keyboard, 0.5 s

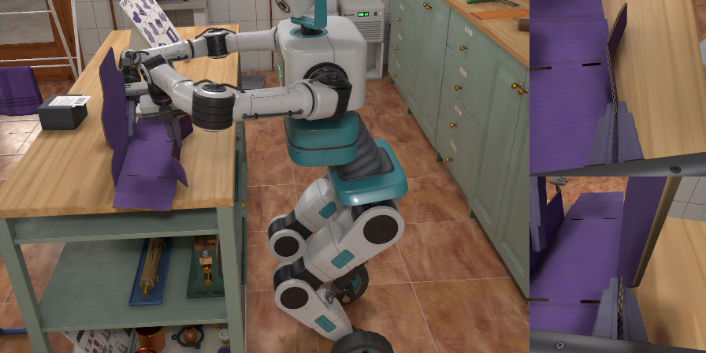R -425 719 1526, 7 57 -82, -100 3 -6, 3. L -276 717 1463, 4 94 34, 99 -7 7, 3. Base. Camera 762, -2 50 87, 100 4 0

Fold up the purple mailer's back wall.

R> x2 L> d3 j4 z40
